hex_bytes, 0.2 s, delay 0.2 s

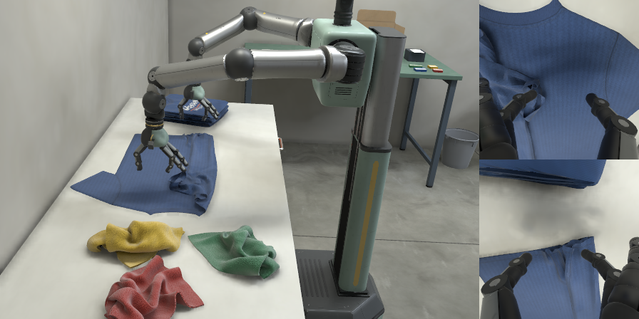R -168 736 2075, 1 100 0, 100 -1 -8, 79, tips 0 -54 145, 23 102 129, 0 43 147, -23 103 129. L -255 731 1527, -1 100 -1, -100 -1 6, 79, tips 0 53 145, 23 -102 129, 0 -43 146, -23 -102 129. Base. Camera 1625, 2 41 91, 100 -5 0

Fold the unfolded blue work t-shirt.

7D581583A7FC8097E98C38008388008008008008007F78008008008007ED79582C8047E67E18B38007CC80380080080080083B802800800800800800800
